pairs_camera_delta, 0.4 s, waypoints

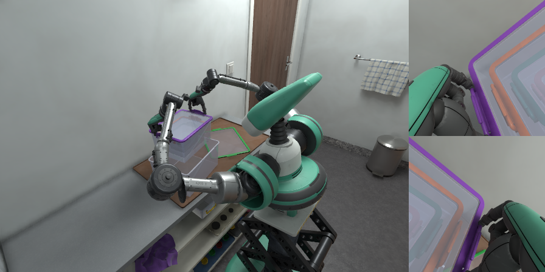R -39 -137 1203, 8 83 56, -83 -25 49, 54, tips 11 0 125, 13 93 126, 6 45 63, -10 43 56, -22 42 51. L -189 -2 1012, 5 86 51, 84 24 -48, 54, tips 12 -1 125, 13 -93 126, 7 -45 63, -10 -43 55, -22 -41 50. Base. Camera 866, -6 -84 -54

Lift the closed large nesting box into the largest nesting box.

R: position x=-1 y=+12 z=+1 rotation rx=-0.5 ry=-1.0 rz=-0.3 grip=-15 thumb thumb_x=+2 thumb_y=+18 thumb_z=+1 index index_x=+2 index_y=-18 index_z=+1 middle middle_x=+0 middle_y=+0 middle_z=+0 ring ring_x=+0 ring_y=+0 ring_z=+0 little little_x=+0 little_y=+0 little_z=+0 | L: position x=+3 y=+7 z=+9 rotation rx=+0.4 ry=+0.3 rz=+0.5 grip=-15 thumb thumb_x=+6 thumb_y=-19 thumb_z=+1 index index_x=+2 index_y=+17 index_z=+2 middle middle_x=+0 middle_y=+0 middle_z=+0 ring ring_x=+0 ring_y=+1 ring_z=+0 little little_x=+0 little_y=+0 little_z=+0 | base forward=+0 left=+0 turn_left=+0.0
